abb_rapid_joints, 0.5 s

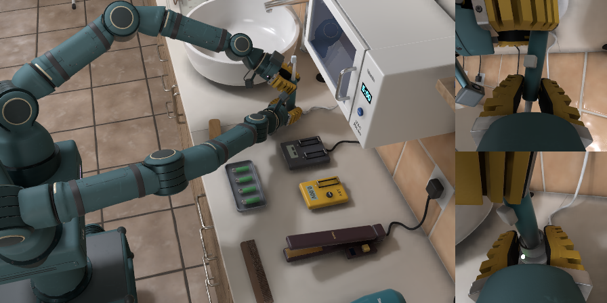R joints -3 93 41 38 13 1 103, 832 177 40, 72 61 -33, 63 -78 -7, 39. L joints 21 61 30 61 3 16 -60, 839 181 135, 74 -44 -50, 52 86 0, 22. Torso joints 95. Camera 407 -883 1113, 14 65 -75, 97 -23 -2
T_ROB_R: MoveAbsJ [-3.3,93.4,41.4,38.2,13.3,0.9,102.6], vmax, fine, tool0;
T_ROB_R: g_MoveTo 38.9;
T_ROB_L: MoveAbsJ [21.5,60.9,29.8,61.5,3.2,15.8,-60.2], vmax, fine, tool0;
T_ROB_L: g_MoveTo 21.7;
Set_torso [95.3];

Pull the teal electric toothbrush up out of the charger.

T_ROB_R: MoveAbsJ [-3.3,93.4,41.4,38.2,13.3,0.9,102.5], vmax, fine, tool0;
T_ROB_R: g_MoveTo 33.2;
T_ROB_L: MoveAbsJ [20.5,59.3,28.8,61.3,3.3,17.1,-58.7], vmax, fine, tool0;
T_ROB_L: g_MoveTo 7.6;
